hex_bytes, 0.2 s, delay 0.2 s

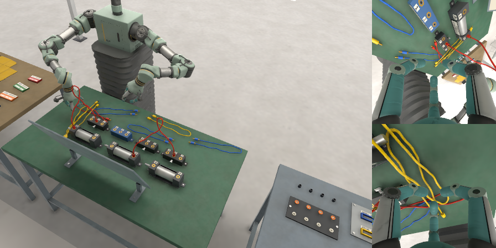R -654 1156 1238, 0 100 0, -23 0 97, 28, tips 0 -22 133, 19 11 133, -19 11 133. L -290 992 1166, -54 84 7, -52 -27 -81, 41, tips 0 28 146, 25 -14 147, -25 -15 146. Base. Camera 1234, 4 71 70, 100 -6 0

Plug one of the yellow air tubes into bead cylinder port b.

8057FE9167F97FD7E5CEA800800800800800800800800800800800800800800800B78800800800800800800800800800800800800
